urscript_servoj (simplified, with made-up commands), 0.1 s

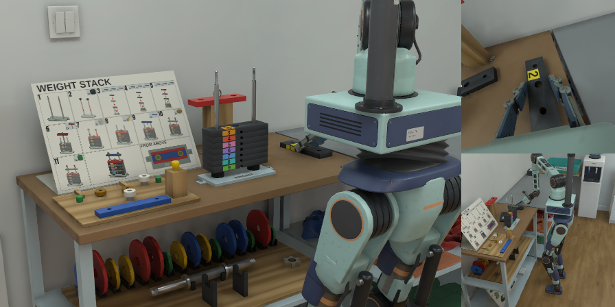R joints 43 65 1 120 -43 -55 -4, 509 -221 15, 79 4 -61, 5 -100 0, 54. Torso joints 430. Base. Camera -852 1012 502, 79 -55 -27, -57 -82 0
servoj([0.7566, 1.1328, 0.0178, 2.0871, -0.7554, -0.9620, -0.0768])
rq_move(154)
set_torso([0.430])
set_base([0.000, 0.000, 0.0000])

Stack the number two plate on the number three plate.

servoj([0.7560, 1.1240, 0.0182, 2.0929, -0.7599, -0.9595, -0.0749])
rq_move(172)
